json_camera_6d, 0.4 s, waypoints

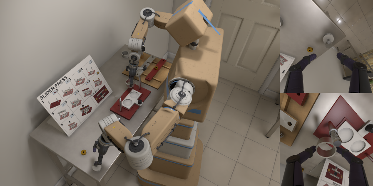R -63 -75 1538, -15 64 75, 8 77 -64, 51, tips 0 -35 146, 0 33 146. L -224 321 1176, -41 66 63, 21 74 -63, 56, tips 0 37 146, 0 -36 147. Base. Camera 1200, 0 -65 -76
{"right": {"position": [-0.063, -0.075, 1.538], "rotation": [0.985, 0.041, 0.167, 0.076, 0.767, -0.637], "gripper": 0.051, "thumb": [0.000, -0.035, 0.146], "index": [0.000, 0.033, 0.146]}, "left": {"position": [-0.224, 0.321, 1.176], "rotation": [0.886, 0.125, 0.447, 0.214, 0.743, -0.634], "gripper": 0.056, "thumb": [0.000, 0.037, 0.146], "index": [0.000, -0.036, 0.147]}, "base": [0.000, 0.000, 0.000]}

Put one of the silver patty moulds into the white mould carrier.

{"right": {"position": [-0.039, -0.018, 1.508], "rotation": [0.974, -0.094, 0.204, 0.205, 0.744, -0.636], "gripper": 0.036, "thumb": [0.000, -0.019, 0.143], "index": [0.000, 0.009, 0.140]}, "left": {"position": [-0.224, 0.321, 1.176], "rotation": [0.886, 0.125, 0.446, 0.214, 0.743, -0.634], "gripper": 0.056, "thumb": [0.000, 0.038, 0.146], "index": [0.000, -0.036, 0.147]}, "base": [0.000, 0.000, 0.000]}
